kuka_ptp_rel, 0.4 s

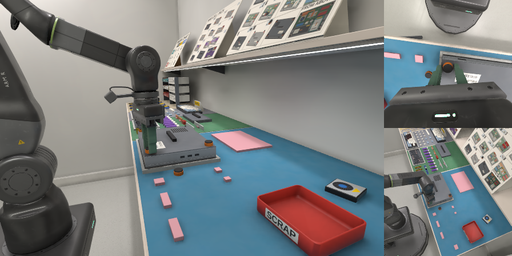R joints -10 4 108 0 69 -4, 363 -15 66, 0 0 -100, -24 97 0, 31. Torso joints 257. Base. Camera 322 -582 256, 27 93 -24, 96 -29 -3

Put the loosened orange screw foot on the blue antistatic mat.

PTP_REL {A1 -0.02, A2 -0.02, A3 -0.11, A4 -0.05, A5 0.16, A6 51.43}
